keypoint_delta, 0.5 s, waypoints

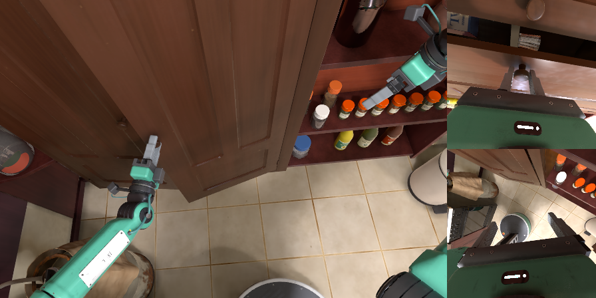R 315 587 397, -39 92 4, 69 27 67, 110. L -254 756 368, 15 1 99, 1 -100 0, 32. Camera 1876, -7 91 41, 100 8 0

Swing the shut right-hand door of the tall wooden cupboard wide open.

R500500500 L553499398537530490538466491
